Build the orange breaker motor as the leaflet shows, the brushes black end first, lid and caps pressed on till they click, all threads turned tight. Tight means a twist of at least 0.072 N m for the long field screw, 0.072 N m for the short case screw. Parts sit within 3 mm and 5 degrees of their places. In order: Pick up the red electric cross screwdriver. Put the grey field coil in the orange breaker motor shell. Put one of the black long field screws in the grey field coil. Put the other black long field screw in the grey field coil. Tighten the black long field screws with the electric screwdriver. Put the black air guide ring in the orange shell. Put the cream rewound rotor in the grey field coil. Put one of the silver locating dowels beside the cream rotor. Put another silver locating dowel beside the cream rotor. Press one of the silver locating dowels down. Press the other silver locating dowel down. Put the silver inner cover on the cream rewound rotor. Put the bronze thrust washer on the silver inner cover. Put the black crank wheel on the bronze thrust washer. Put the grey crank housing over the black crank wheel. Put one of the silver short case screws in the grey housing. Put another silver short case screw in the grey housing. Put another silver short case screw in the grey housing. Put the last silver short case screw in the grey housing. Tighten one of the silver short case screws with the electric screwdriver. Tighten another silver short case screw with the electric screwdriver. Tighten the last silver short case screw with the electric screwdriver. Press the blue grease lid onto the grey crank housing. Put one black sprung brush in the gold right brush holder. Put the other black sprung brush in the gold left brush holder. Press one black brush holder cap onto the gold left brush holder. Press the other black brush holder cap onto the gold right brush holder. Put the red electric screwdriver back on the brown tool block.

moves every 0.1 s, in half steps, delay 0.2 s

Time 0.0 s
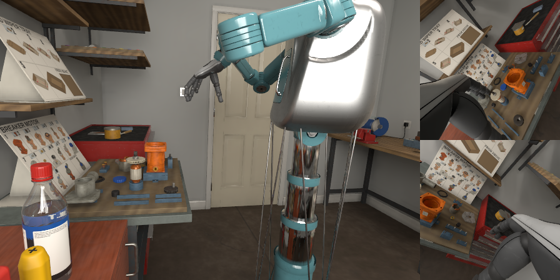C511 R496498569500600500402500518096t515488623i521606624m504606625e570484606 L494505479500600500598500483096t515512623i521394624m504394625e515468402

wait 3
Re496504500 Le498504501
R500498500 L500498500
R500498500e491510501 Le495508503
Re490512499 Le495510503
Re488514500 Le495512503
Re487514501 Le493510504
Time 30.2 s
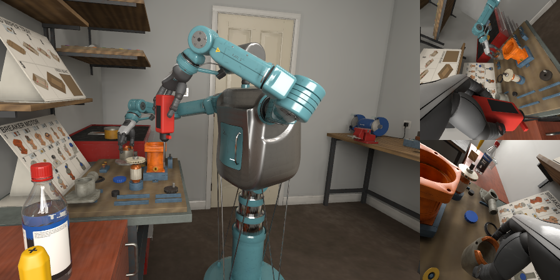C511 R406563531500600500466500406031t516516625i514579625m506544566e445527617 L467514430474594478564500423036t515479624i522429626m504428626e554501406

R544410480500482500500t504546482m500501498
R559428473500476500500
R575452465500470500500
R582474461501466497500
R582490461501466497500t503546483m500500499
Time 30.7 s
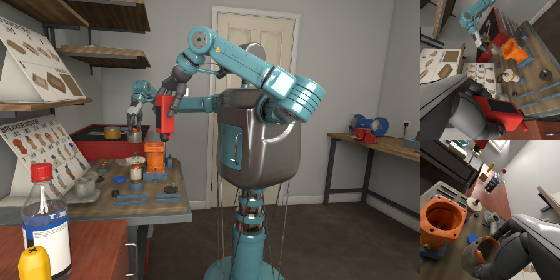C511 R420543524499600500486500401031t516516625i514579625m506545564e442519612 L467514430474594478564500423036t515479624i522429626m504428626e554501406

R575498465500468500500
R567498468500472500500
R555496475500478500500
R542496481499482498500
R524498490
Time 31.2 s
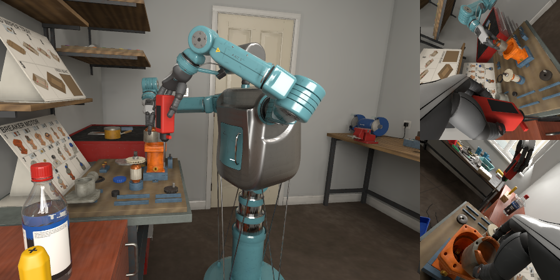C511 R439542515500600501513501401031t516516625i514579625m506545563e440520605 L467514430474594478564500423036t515479624i522429626m504428626e554501406

R508498497500496500500
hold
hold
R500508496497502499500
R500520493494502499500t502546483i508451480
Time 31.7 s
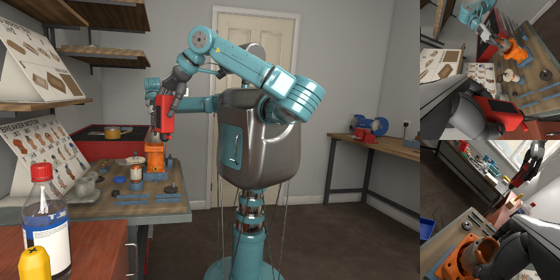C511 R442542514500600500518500402031t516516625i514579625m506545563e440521603 L467514430474594478564500423036t515479624i522429626m504428626e554501406

R500528496
R500528500
R500524500e503506508
R502518499
R502508499
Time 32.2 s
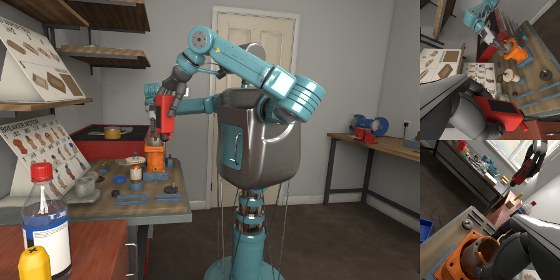C511 R442549513501600498517498402031t512516624i516579625m506545563e440524605 L467514430474594478564500423036t515479624i522429626m504428626e554501406

hold
hold
Rt507545483
hold
R500504500
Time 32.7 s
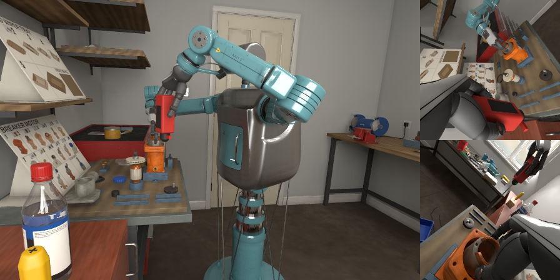C511 R442551513500600498517498402031t512516624i516579625m506545563e440525605 L467514430474594478564500423036t515479624i522429626m504428626e554501406

R501510502
R501508502t508545483
hold
hold
Li498518495m501509497
